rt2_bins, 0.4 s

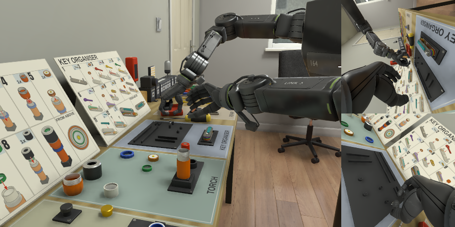R 539 -235 37, 0 1 -100, 100 8 0, 6, tips 14 26 90, 15 52 92, 5 37 62, -8 34 55, -18 33 50. L 509 -9 114, 81 -33 -48, 23 94 -26, 40, tips 13 -13 105, 18 -66 105, 3 -66 105, -10 -67 102, -23 -68 92. Base. Camera 661 693 307, -12 -95 -27, -99 13 -1

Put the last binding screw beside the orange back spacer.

0 129 126 123 128 128 130 237 128 128 128 128 128 128 128 128 128 128 128 128 128 128 128 128 128 128 128 128 128 128 128 128 128 128 128 128 128 128 128 128 128 128 128 128 128 128 128 128
